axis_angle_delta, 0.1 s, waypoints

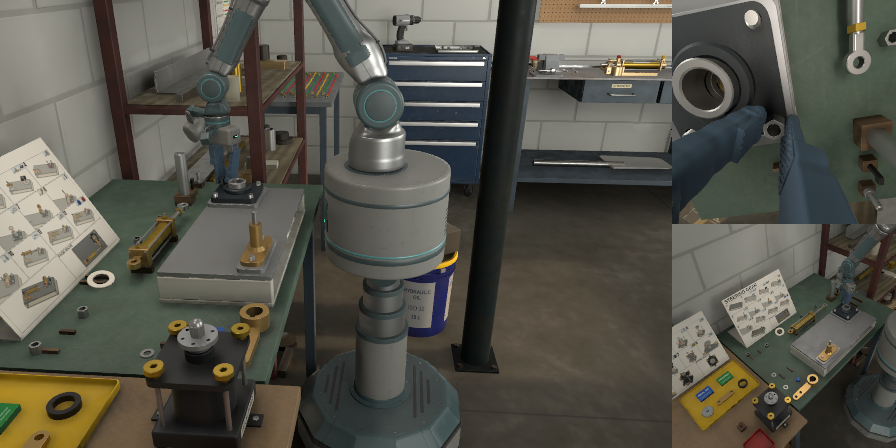R 446 63 927, 0 -1 -100, 91 -41 0, 20. Base. Camera -32 1458 1441, 11 -91 -41, -99 -12 0

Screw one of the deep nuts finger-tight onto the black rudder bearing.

position: -0.1 0.0 -0.1; rotation: 0.22 0.55 -0.81 0.3; gripper: 2.8
base: 0.1 0.0 0.0
